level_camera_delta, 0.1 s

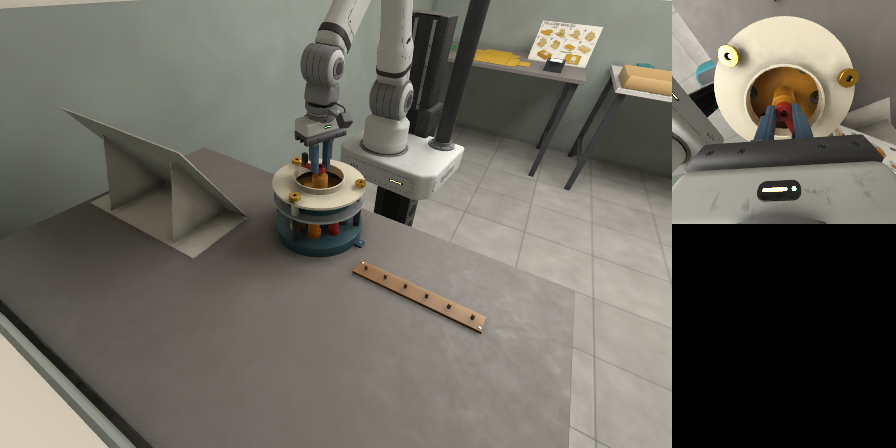R -20 386 691, 0 100 0, -78 0 -62, 23. Base. Camera 578, 3 63 77, 100 -5 0

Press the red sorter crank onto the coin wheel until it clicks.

R500505500500500500477
